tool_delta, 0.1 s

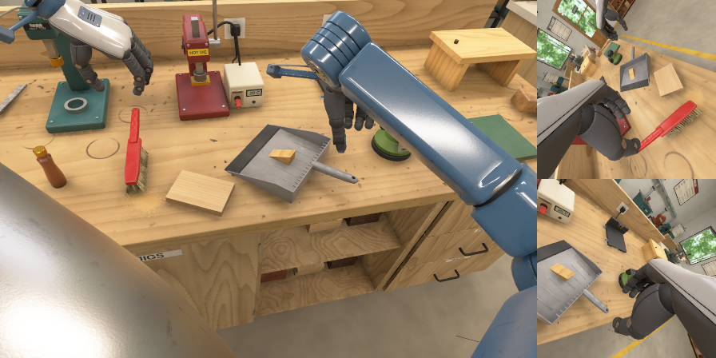R 206 490 579, 23 97 -10, 42 -1 91, 62, tips 21 24 177, 30 108 178, 5 108 178, -18 109 172, -39 112 155. L -323 474 691, -7 98 21, -99 -5 -10, 63, tips 22 -24 176, 30 -109 178, 5 -108 178, -18 -109 172, -39 -112 155. Camera 706, 5 75 66, 100 -6 0

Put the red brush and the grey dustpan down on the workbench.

R500500500500500500501t500500500i500500500m500500500r500500500 L501499500500500500499t500500500i500500499m500500500r500500500l500500500
